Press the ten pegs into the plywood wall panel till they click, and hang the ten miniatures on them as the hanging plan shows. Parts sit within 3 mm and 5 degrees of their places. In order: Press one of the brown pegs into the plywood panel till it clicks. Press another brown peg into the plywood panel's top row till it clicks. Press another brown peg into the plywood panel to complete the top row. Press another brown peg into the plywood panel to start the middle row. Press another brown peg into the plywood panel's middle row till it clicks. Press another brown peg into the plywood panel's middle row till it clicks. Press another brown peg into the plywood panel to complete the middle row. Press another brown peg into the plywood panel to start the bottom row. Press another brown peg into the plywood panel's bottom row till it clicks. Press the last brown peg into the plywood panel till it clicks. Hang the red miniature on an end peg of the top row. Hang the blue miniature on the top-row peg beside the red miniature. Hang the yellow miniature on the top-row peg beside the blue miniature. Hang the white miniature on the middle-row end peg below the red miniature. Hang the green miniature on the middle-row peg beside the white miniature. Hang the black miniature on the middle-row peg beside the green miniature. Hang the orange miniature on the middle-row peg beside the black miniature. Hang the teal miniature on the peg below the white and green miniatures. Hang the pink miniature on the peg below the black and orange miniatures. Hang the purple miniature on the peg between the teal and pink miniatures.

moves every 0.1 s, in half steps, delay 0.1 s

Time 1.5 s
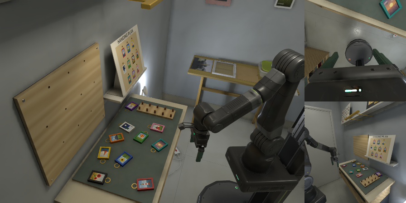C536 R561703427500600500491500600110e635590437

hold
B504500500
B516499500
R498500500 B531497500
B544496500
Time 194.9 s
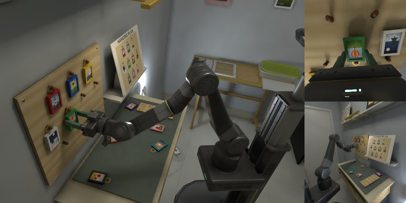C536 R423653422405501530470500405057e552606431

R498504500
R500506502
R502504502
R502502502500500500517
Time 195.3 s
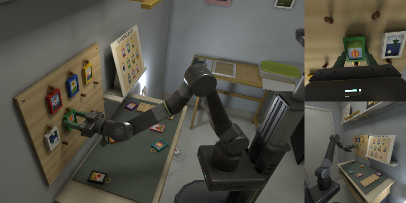C536 R421654422405501530470500405057e551607431

hold
hold
hold
hold
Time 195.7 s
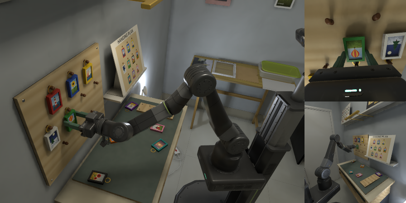C536 R421655422405501530470500405069e550607431

hold
hold
hold
R519498495500500500503
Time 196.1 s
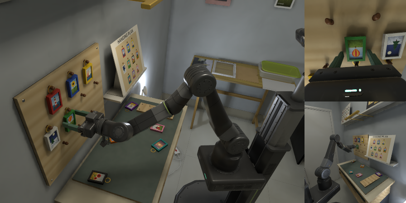C536 R421655422405501530470500405074e550607431

R537502488500500498500
R550514484501506492500
R552532484503512481500
R546548481506514473500
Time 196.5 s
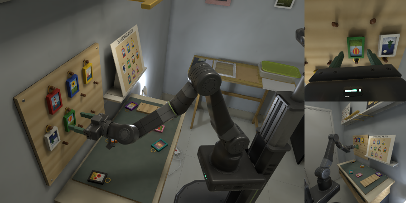C536 R429657420406505533467502406077e554605430

R540558484505516469500
R532564487505518467500
R528562488503518467500
R525558488501516467500
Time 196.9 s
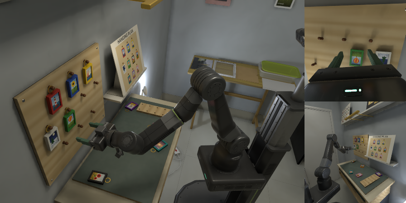C536 R436670416413524544459515410077e556605423

R523556490501514465500
R521554493499512466500
R519554491497512466500
R517554493493510465500
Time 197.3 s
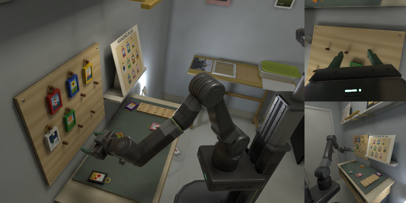C536 R441682414426544552455525414077e554608416

R517552493491510465500
R515548494489508465500
R515548492487506466500
R515548494485504468500
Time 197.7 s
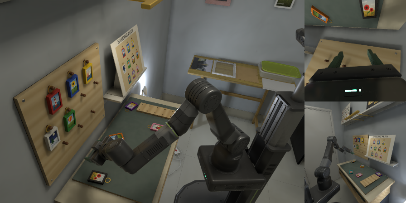C536 R444693412444564552457531415077e551612412

R514548496483502468500
R512546496481500468500
R511546494479498469500
R512546496477498471500
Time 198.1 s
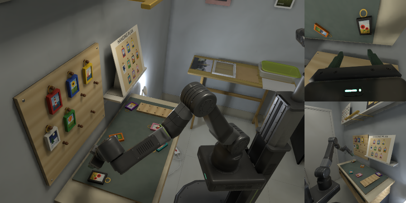C536 R446704411462582543464530412077e547615411

R512546496477498471500
R512546496475496471500
R511546494474494474500
R510548497474494476500
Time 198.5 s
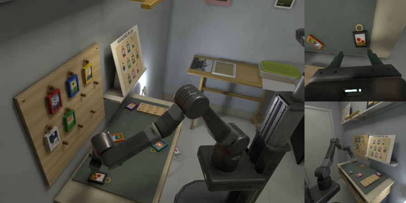C536 R448715409480594527472521406077e542619413

R510550497472494478500
R508548497475494480500
R506542497477494483500
R506536499482496487500
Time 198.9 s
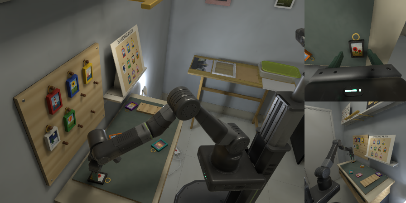C536 R450725408494600508478507403077e535624416

R504528501487498492500
R502520502
R502514500498500498500
hold
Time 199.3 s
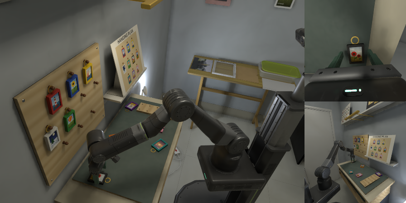C536 R450731408500600500480500402077e531628418

hold
hold
R496504501
R494510501
R496518501
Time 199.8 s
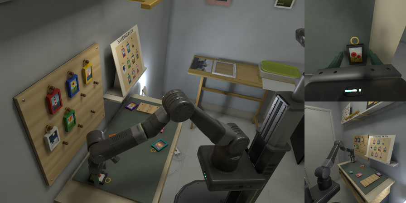C536 R450732408500600500480500402077e531629418

R500520500
R500516502
R502510502
hold
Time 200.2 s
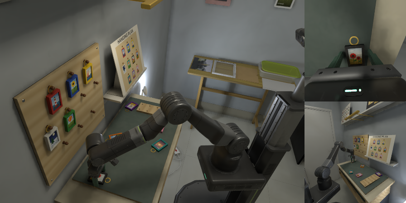C536 R449736408500600500480500402077e529631417

hold
hold
R500500502500500502460
R500500502500500502460
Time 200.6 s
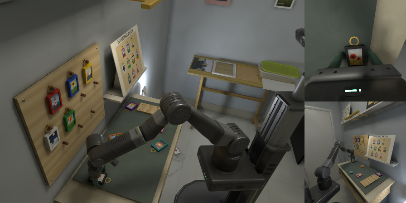C536 R449737408500600500480500402077e529631417

R502498500500500500460
R502498500
R502498500500500500460
R502498502500500500490
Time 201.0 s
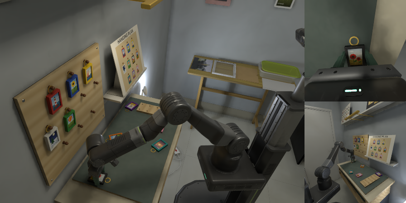C536 R449737408500600500480500402057e529631417

R502498502500500500490
R502498502500500500490
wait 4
R500484502498502502500
R500470502496506503500
R503460504493512507500
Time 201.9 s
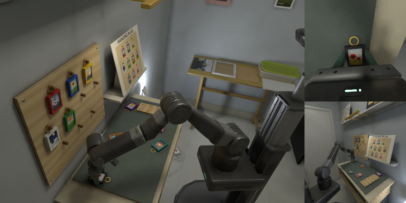C536 R449735408499600500479499402057e529631417

R503460506487518510500
R504458512484526513500
R502458514484530515500
R502458514484530515500
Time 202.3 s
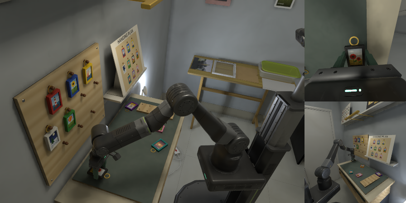C536 R449727410491599491464488407057e534623421

R502458514482530513500
R500460514482530513500
R500462514482530513500
R502464514482530513500
